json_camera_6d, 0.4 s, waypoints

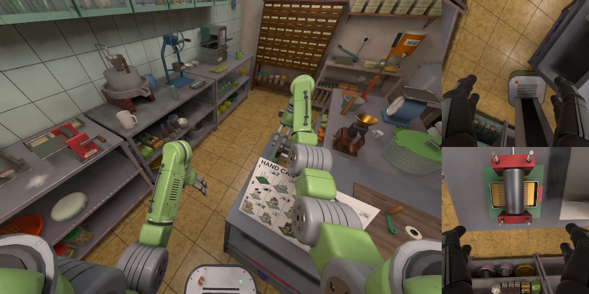R 314 -56 750, 0 69 72, -54 61 -59, 126, tips 18 -88 138, 18 88 137, -18 86 139, -18 -87 139. L -144 194 668, 0 69 72, 100 1 -1, 126, tips 18 74 147, 18 -74 147, -18 -74 147, -18 74 147. Base. Camera 705, 0 -69 -72
{"right": {"position": [0.314, -0.056, 0.750], "rotation": [0.843, 0.389, -0.372, -0.538, 0.606, -0.586], "gripper": 0.126, "thumb": [0.018, -0.088, 0.138], "index": [0.018, 0.088, 0.137], "middle": [-0.018, 0.086, 0.139], "ring": [-0.018, -0.087, 0.139]}, "left": {"position": [-0.144, 0.194, 0.668], "rotation": [0.011, -0.721, 0.692, 1.000, 0.008, -0.008], "gripper": 0.126, "thumb": [0.018, 0.074, 0.147], "index": [0.018, -0.074, 0.147], "middle": [-0.018, -0.074, 0.147], "ring": [-0.018, 0.074, 0.147]}, "base": [0.000, 0.000, 0.000]}

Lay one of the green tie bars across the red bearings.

{"right": {"position": [0.316, -0.056, 0.749], "rotation": [0.843, 0.391, -0.370, -0.538, 0.606, -0.585], "gripper": 0.126, "thumb": [0.018, -0.087, 0.138], "index": [0.018, 0.087, 0.139], "middle": [-0.018, 0.086, 0.139], "ring": [-0.018, -0.086, 0.139]}, "left": {"position": [-0.142, 0.194, 0.667], "rotation": [0.011, -0.722, 0.691, 1.000, 0.009, -0.007], "gripper": 0.126, "thumb": [0.018, 0.074, 0.147], "index": [0.018, -0.074, 0.147], "middle": [-0.018, -0.074, 0.147], "ring": [-0.018, 0.074, 0.147]}, "base": [-0.030, -0.056, 0.000]}
